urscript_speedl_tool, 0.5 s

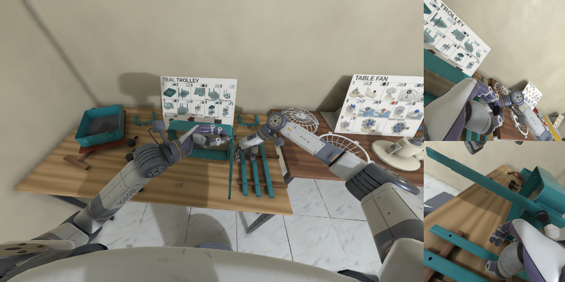R 154 560 368, -2 97 -24, -100 0 8, 34, tips 15 22 124, 23 71 125, 6 71 125, -10 40 66, -21 39 60. L 32 340 311, 99 12 0, 1 -14 -99, 14, tips 16 -30 124, 24 -59 125, 7 -60 126, -10 -43 56, -22 -42 51. Base. Head 5 49. Camera 619, 0 76 65, 100 0 0

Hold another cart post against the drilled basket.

speedl(in_tool([-0.014, 0.001, 0.055, 0.00, 0.00, 0.00]), a=5) # right
rq_move(166) # right
set_thumb([0.000, 0.000, 0.000]) # right
set_index([0.000, 0.000, 0.000]) # right
set_middle([0.000, 0.000, 0.000]) # right
set_ring([0.000, 0.000, 0.000]) # right
set_little([0.000, 0.000, 0.000]) # right
speedl(in_tool([0.000, 0.000, 0.000, 0.00, 0.00, 0.00]), a=5) # left
rq_move(255) # left
set_thumb([0.000, 0.000, 0.000]) # left
set_index([0.000, 0.000, 0.000]) # left
set_middle([0.000, 0.000, 0.000]) # left
set_ring([0.000, 0.000, 0.000]) # left
set_little([0.000, 0.000, 0.000]) # left
set_base([0.000, 0.000, 0.000])
set_head([0.00, 0.00])
